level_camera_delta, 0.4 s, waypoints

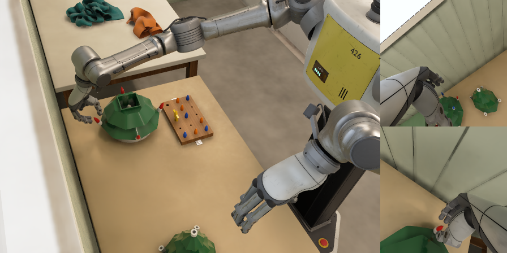R -291 947 875, 38 91 16, -85 41 -33, 26, tips 15 29 134, 26 72 135, 7 72 135, -11 44 67. L 184 618 349, 0 100 0, 91 0 41, 104, tips 9 10 133, 25 -112 135, 6 -113 135, -11 -113 131. Base. Camera 1059, 4 75 66, 100 -6 0

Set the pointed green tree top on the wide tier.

R550450440492476504532t497483499i500518500m500518500r500499503 L500500501500500500500 B500500500
